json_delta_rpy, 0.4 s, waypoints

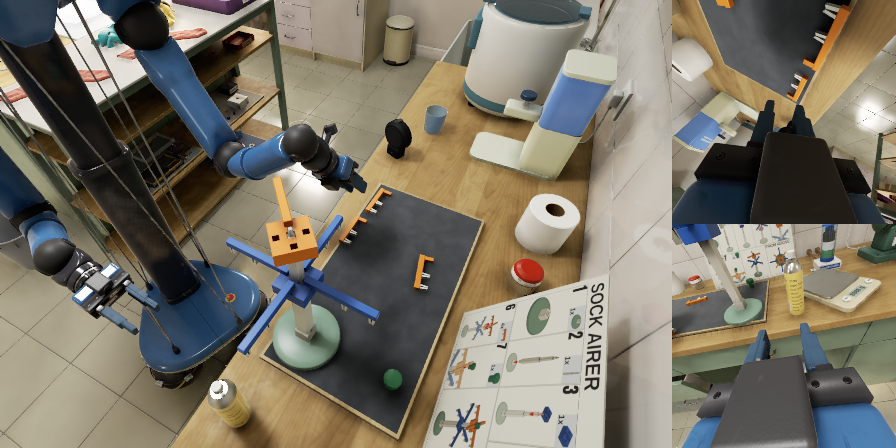R 554 -128 1153, 92 31 -26, 32 -95 0, 45. L 598 423 1179, 19 58 -79, -88 -26 -40, 28. Base. Camera 1063 -72 1832, -48 44 -76, 68 73 0

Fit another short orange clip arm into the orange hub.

{"right": {"position": {"x": 0.1, "y": 0.0, "z": -0.1}}, "left": {"position": {"x": -23.1, "y": 116.9, "z": -96.7}, "rotation": {"roll": -7.2, "pitch": 22.5, "yaw": -2.0}}, "base": {"forward": -0.1, "left": 0.0, "turn_left": 0.0}}
